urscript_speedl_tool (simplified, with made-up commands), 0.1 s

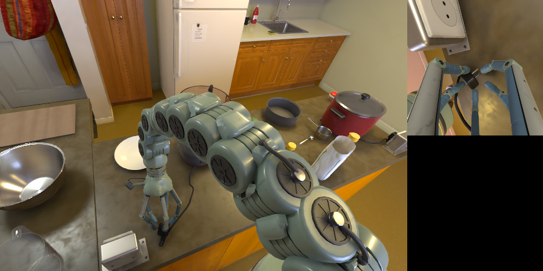R -78 717 278, 10 89 -44, 72 24 65, 45, tips 0 -29 191, 27 -9 191, 17 23 191, -17 23 191, -28 -9 192. Camera 755, 7 70 71, 100 -10 0

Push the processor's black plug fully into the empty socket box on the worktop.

speedl(in_tool([-0.023, 0.005, -0.003, 0.12, 0.26, -0.10]), a=5)
rq_move(192)
set_thumb([0.000, 0.000, 0.000])
set_index([0.000, 0.000, 0.000])
set_middle([0.000, 0.000, 0.000])
set_ring([0.000, 0.000, 0.000])
set_little([0.000, 0.000, 0.000])
